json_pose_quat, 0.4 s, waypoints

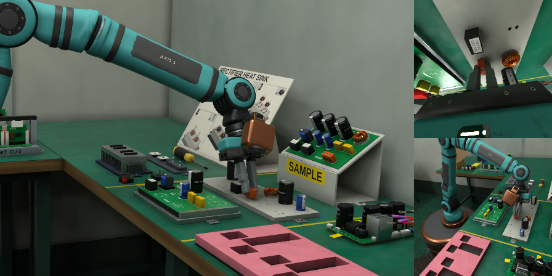R 633 -446 37, -14 -40 -91, 94 -33 -1, 13. Camera -610 -1416 442, 73 66 -18, 67 -74 4
{"arm": {"position": [0.633, -0.446, 0.037], "rotation": [0.124, 0.795, 0.566, -0.178], "gripper": 0.013}}

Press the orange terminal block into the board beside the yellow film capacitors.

{"arm": {"position": [0.612, -0.438, 0.077], "rotation": [0.151, 0.703, 0.677, -0.157], "gripper": 0.000}}
